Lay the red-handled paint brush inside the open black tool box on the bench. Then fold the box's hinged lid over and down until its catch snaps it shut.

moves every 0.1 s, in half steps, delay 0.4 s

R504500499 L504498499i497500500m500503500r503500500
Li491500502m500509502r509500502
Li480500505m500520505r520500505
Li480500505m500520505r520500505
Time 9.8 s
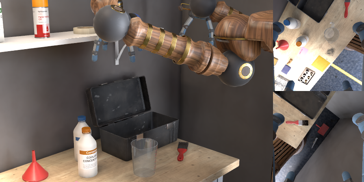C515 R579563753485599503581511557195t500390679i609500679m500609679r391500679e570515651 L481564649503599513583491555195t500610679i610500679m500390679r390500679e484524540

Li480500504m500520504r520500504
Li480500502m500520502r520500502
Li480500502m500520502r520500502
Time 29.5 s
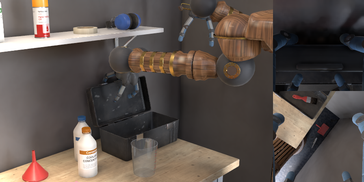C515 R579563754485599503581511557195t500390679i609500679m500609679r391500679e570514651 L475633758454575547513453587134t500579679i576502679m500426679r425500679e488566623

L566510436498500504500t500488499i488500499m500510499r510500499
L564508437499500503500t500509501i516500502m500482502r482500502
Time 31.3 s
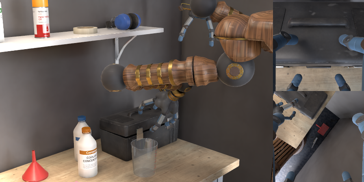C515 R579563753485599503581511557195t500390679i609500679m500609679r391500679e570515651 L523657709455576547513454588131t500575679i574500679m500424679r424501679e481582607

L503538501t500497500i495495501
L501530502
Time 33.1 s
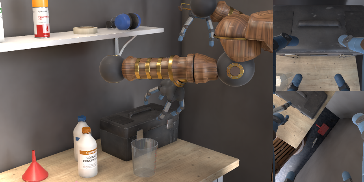C515 R579563753485599503581511557195t500390679i609500679m500609679r391500679e570515651 L531636701457579545512456589130t500574679i573499679m500425679r425500679e480568606

hold
L502500499
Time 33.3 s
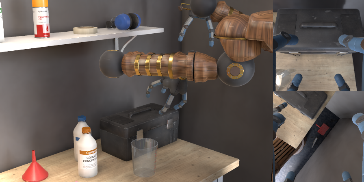C515 R579563753485599503581511557195t500390679i609500679m500609679r391500679e570515651 L532630699458579544512456589130t500574679i574500679m500425679r425500679e480566606

hold
hold
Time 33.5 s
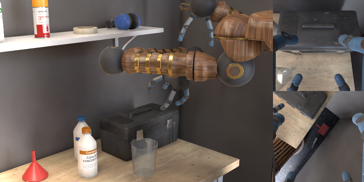C515 R579563754485599503581511557195t500390679i609500679m500609679r391500679e570515651 L534625698457579544512456589130t500574679i574500679m500425679r425500679e480564607

hold
hold
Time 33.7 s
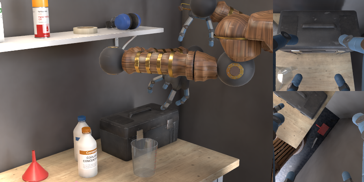C515 R579563754485599503581511557195t500390679i609500679m500609679r391500679e570515651 L534625698457579544512456589130t500574679i574500679m500425679r425500679e480564607

hold
hold
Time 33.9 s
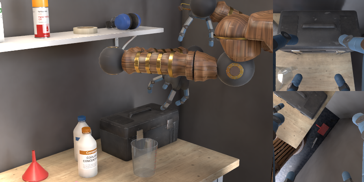C515 R579563754485599503581511557195t500390679i609500679m500609679r391500679e570515651 L534625698457579544512456589130t500574679i574500679m500425679r425500679e480564607

hold
hold
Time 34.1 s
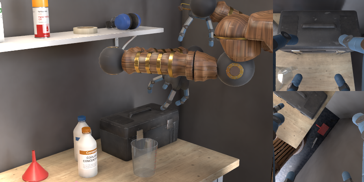C515 R579563753485599503581511557195t500390679i609500679m500609679r391500679e570515651 L534625698457579544512456589130t500574679i574500679m500425679r425500679e480564607

hold
hold
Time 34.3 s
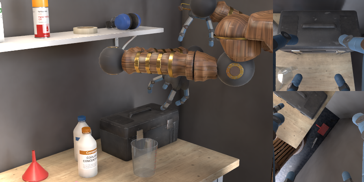C515 R579563753485599503581511557195t500390679i609500679m500609679r391500679e570515651 L534625698457579544512456589130t500574679i574500679m500425679r425500679e480564607

done
